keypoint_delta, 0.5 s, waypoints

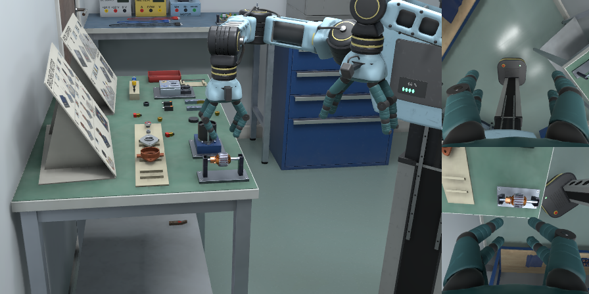R 14 510 1282, 1 100 -1, 98 -1 22, 38, tips 18 -27 131, 19 28 131, -19 28 131, -19 -28 131. L 278 384 1049, 0 100 0, -80 0 60, 112, tips 19 66 131, 19 -66 131, -19 -66 131, -19 66 131. Base. Camera 657, 1 40 92, 100 -2 0

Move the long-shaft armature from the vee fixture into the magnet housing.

R470528520531501542464501459t500508499i500490498m500490498r500510498 L500500500 B500500500
